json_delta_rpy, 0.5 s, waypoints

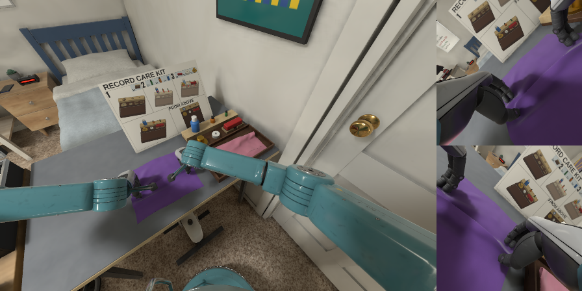R 512 132 15, 1 1 -100, 85 52 2, 26, tips 15 28 124, 21 69 126, 4 69 125. L 413 292 15, 1 0 -100, -86 -51 -1, 26, tips 15 -27 124, 21 -68 125, 4 -68 125. Base. Head 0 49. Camera 154 0 559, 66 0 -75, 0 -100 0

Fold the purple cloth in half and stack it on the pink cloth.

{"right": {"position": {"x": -0.7, "y": 0.1, "z": -2.8}, "rotation": {"roll": -0.1, "pitch": 0.0, "yaw": 0.0}, "grip": 0.37, "thumb": {"thumb_x": 0.0, "thumb_y": -8.5, "thumb_z": 0.3}, "index": {"index_x": 0.0, "index_y": 1.0, "index_z": 0.1}, "middle": {"middle_x": 0.0, "middle_y": 0.5, "middle_z": 0.1}}, "left": {"position": {"x": -0.1, "y": 0.6, "z": -2.1}, "grip": 0.28, "thumb": {"thumb_x": 0.2, "thumb_y": -1.5, "thumb_z": -0.7}, "index": {"index_x": 0.0, "index_y": 0.2, "index_z": -0.6}, "middle": {"middle_x": 0.0, "middle_y": -1.5, "middle_z": -0.2}}, "base": {"forward": 0.1, "left": -0.2, "turn_left": 0.0}}
